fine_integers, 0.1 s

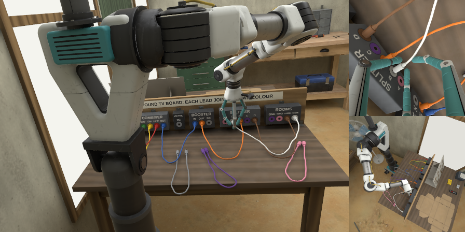R 625 -256 63, 14 2 -99, -61 79 -7, 26, tips 0 -19 200, 17 10 200, -17 10 199. Base. Camera -497 -338 616, 87 29 -40, 27 -96 -11
62546,-25647,6341,-9683,28406,-341,2610,0,-1931,19971,1710,1020,19964,-1658,951,19941,0,0,0

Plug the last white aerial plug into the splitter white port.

62447,-25780,6395,-9680,28407,-345,1731,0,-1373,19958,1254,767,19953,-1241,743,19926,0,8,4
